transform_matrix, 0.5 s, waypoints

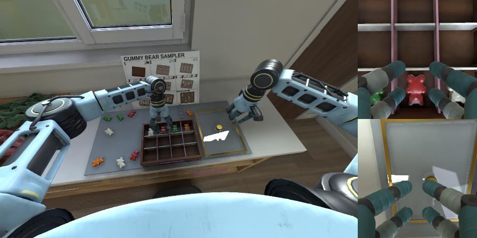R 395 -295 158, 0 0 -100, 0 100 0, 11, tips 19 -13 131, 19 14 131, -19 14 131, -19 -14 131. L 427 41 71, -38 0 -92, 1 100 0, 26, tips 18 21 131, 19 -21 131, -19 -23 131, -19 22 131. Base. Camera 125 -10 593, 56 -6 -83, -11 -99 0
right matrix: -1.000 0.003 0.004 0.395 0.003 1.000 0.001 -0.295 -0.004 0.001 -1.000 0.158; gripper: 0.011; thumb: 0.019 -0.013 0.131; index: 0.019 0.014 0.131; middle: -0.019 0.014 0.131; ring: -0.019 -0.014 0.131
left matrix: -0.924 0.008 -0.383 0.427 0.006 1.000 0.005 0.041 0.383 0.002 -0.924 0.071; gripper: 0.026; thumb: 0.018 0.021 0.131; index: 0.019 -0.021 0.131; middle: -0.019 -0.023 0.131; ring: -0.019 0.022 0.131
base: 0.000 0.000 0.000

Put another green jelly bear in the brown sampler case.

right matrix: -1.000 0.004 0.004 0.394 0.004 1.000 0.000 -0.294 -0.004 0.000 -1.000 0.159; index: 0.019 0.013 0.131; middle: -0.019 0.013 0.131; ring: -0.019 -0.013 0.131
left matrix: -0.716 0.666 -0.208 0.476 0.638 0.746 0.191 0.121 0.283 0.004 -0.959 0.104; gripper: 0.027; thumb: 0.018 0.022 0.131; middle: -0.019 -0.021 0.131; ring: -0.019 0.021 0.131
base: 0.000 0.000 0.001
